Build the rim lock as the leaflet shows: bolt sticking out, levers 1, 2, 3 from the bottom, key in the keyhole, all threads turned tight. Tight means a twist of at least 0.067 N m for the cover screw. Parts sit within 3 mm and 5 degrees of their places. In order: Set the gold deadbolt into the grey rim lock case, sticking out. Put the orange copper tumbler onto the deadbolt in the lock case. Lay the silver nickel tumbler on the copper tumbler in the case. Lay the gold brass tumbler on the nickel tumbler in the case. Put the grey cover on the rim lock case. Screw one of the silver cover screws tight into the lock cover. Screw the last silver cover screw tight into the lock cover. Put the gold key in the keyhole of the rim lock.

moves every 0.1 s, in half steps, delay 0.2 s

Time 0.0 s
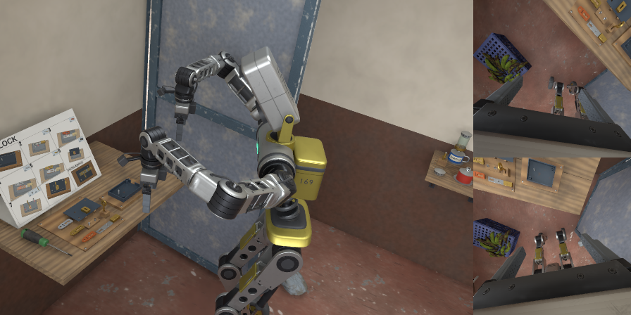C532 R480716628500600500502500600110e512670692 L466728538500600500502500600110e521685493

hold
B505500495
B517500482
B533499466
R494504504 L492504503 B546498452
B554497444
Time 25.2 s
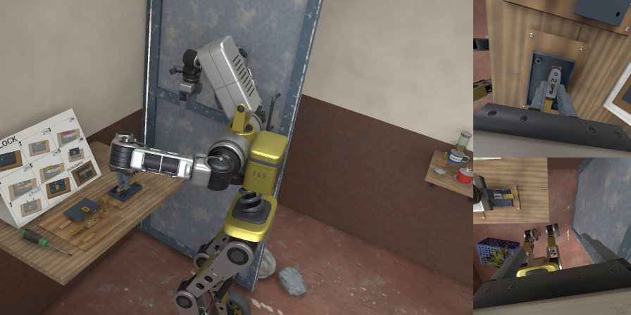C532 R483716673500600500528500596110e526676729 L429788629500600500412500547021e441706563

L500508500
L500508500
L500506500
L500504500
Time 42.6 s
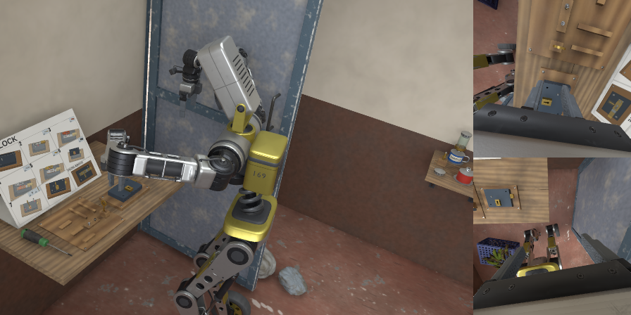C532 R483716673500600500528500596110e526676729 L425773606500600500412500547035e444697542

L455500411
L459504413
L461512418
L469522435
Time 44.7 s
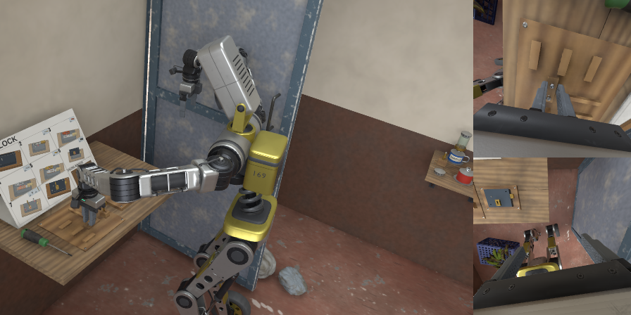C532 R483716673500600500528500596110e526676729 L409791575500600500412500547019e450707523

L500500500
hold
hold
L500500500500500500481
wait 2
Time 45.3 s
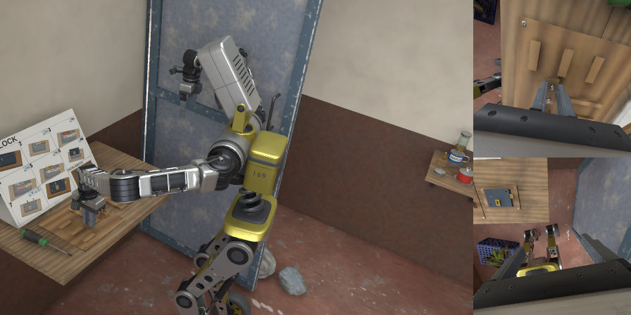C532 R483716673500600500528500596110e526676729 L409792575500600500412500547019e450707523

hold
L500494500
L500486500
L499474502500494500500
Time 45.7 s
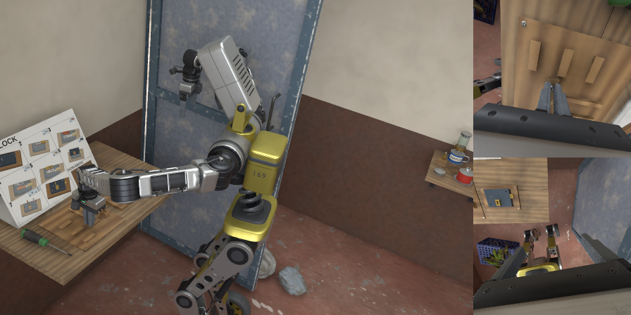C532 R483716673500600500528500596110e526676729 L409792575500600500412500547008e450707523

L498462506500482500500
L496460516500466500500
L492464534500448500500
L493474547501432498500
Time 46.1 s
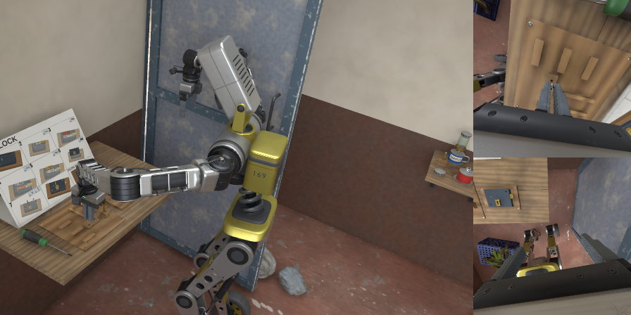C532 R483716673500600500528500596110e526676729 L409786576500600500408500538008e451705523

L492484555500420500500e481484544
L496494557500410500500
L501498559500404500500
L508500558500400500500
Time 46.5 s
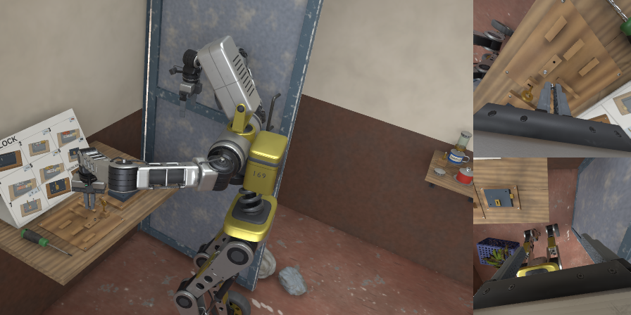C532 R483716673500600500528500596110e526676729 L407781586500600500401500487008e448702529

L513500556500396500500
L520500554500392500500e490490539
L526500552500390500500e493484538
L532500548502392501500
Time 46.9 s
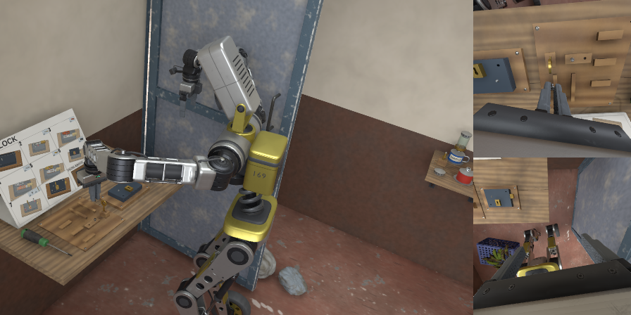C532 R483716673500600500528500596110e526676729 L409781598500600500437500422008e444701539

L538500544500394500500
L545500538500396500500
L549500534500400500500
L548500529500406500500
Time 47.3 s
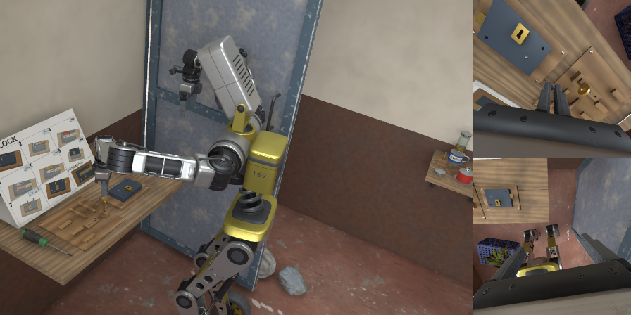C532 R483716673500600500528500596110e526676729 L417781608500600500511500401008e443699546

L548502525501414498500e501478522
L544506519501424498500e501484518
L531508513500434500500e501490513
L521508507500452500500
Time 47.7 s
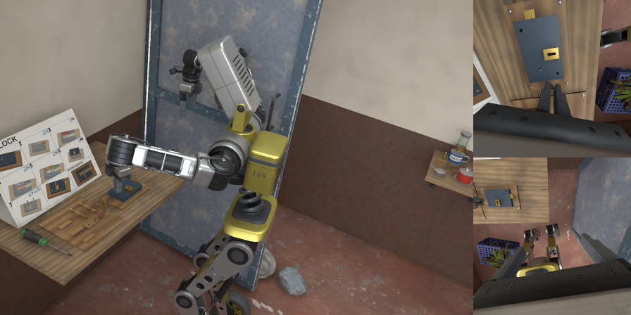C532 R483716673500600500528500596110e526676729 L427781614500600500570500429008e443695551

L509508504500476500500
L504508502
L500508500
L500506500
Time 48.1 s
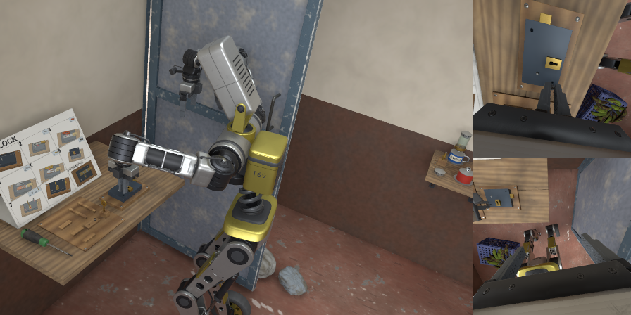C532 R483716673500600500528500596110e526676729 L431783616500600500587500452008e443694553

hold
hold
hold
L500502500500498500500
L500504500
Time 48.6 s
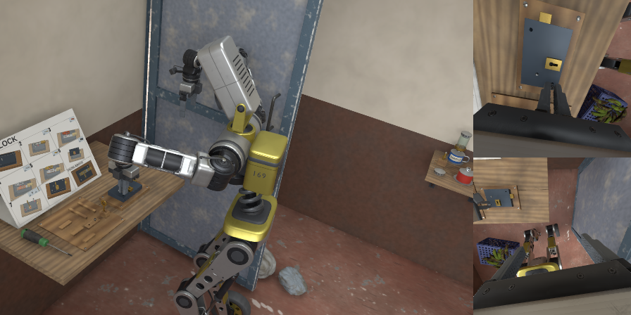C532 R483716673500600500528500596110e526676729 L431784616500600500587500451008e443694553

L501508498
L500508500
L500508500
L500508500
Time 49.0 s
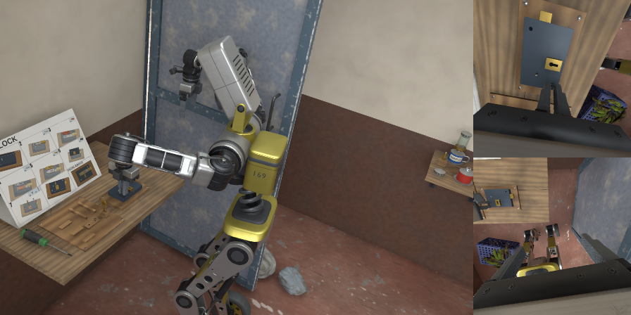C532 R483716673500600500528500596110e526676729 L431785616500600500588500452008e443695554

L500508500
L500508500
L500506500
L500504500
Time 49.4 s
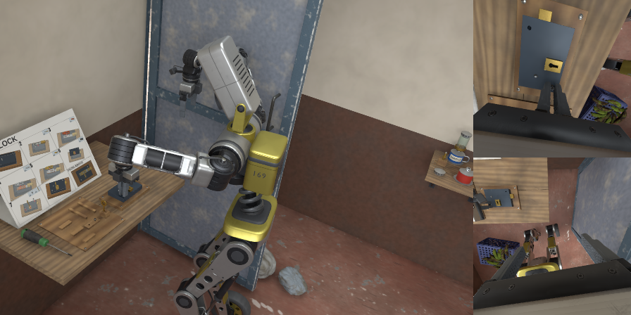C532 R483716673500600500528500596110e526676729 L431787616500600500588500452008e443696554

hold
hold
L500502500500550500500
L500502500500598500500
L500502500500618500500
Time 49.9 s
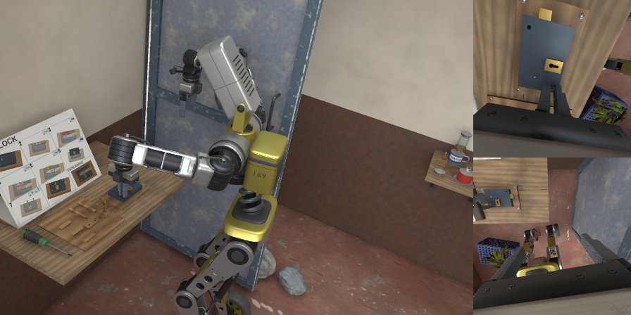C532 R483716673500600500528500596110e526676729 L431787616500600500586500449008e443696554

L500502500500620500500
L500502500500620500500
L500500500500618500500e500504496
L501500498500618500500
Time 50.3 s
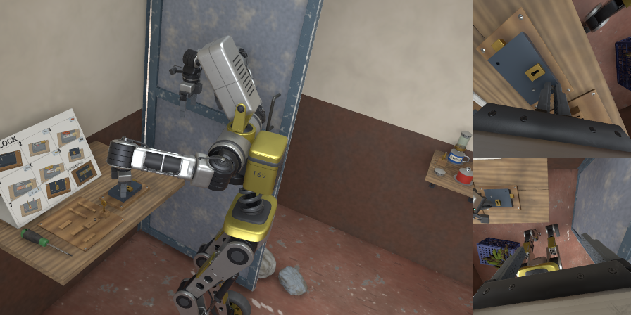C532 R483716673500600500528500596110e526676729 L431787616500600500517500401008e442699553

L501500498500620500500
L501500498500620500500
L501500498498618499500e499504502
L501500498498618499500
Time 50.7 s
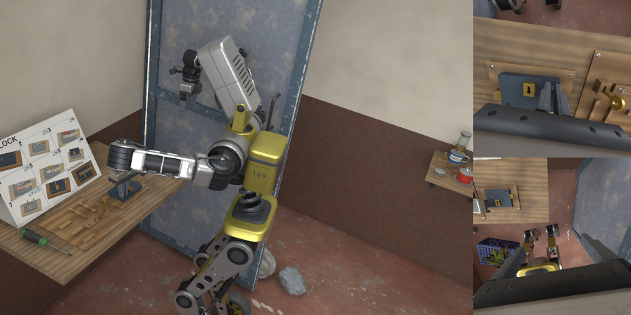C532 R482716674500600500528500596110e526676729 L431787616500600501435500424008e442700552

L501500498500620500500
L501500498500620500500
L501500498500618500500e500502500
L501500498500618500500
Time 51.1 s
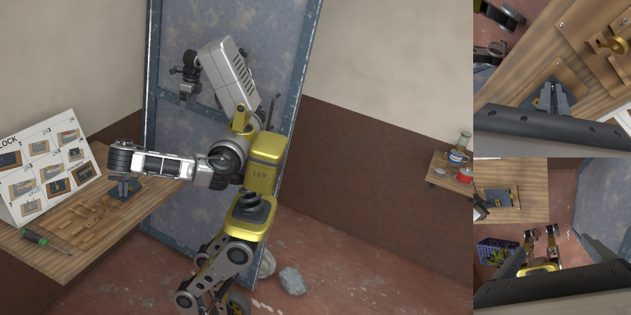C532 R483716673500600500528500596110e526676729 L431787616500600500400500502008e442702551

L501500498499620502500
L501500498499620502500
L498500499500618500500
L498500499498618499500e500500500
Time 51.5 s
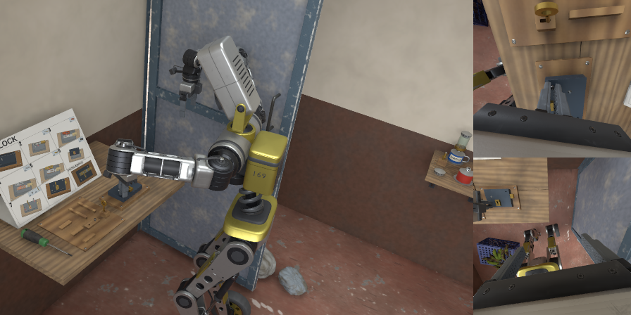C532 R482716674500600500528500596110e526676729 L431787616500600500438500579008e442703551

L498500499500620500500
L498500499500620500500
L500500500499618502500
L500500500499618502500e500500500
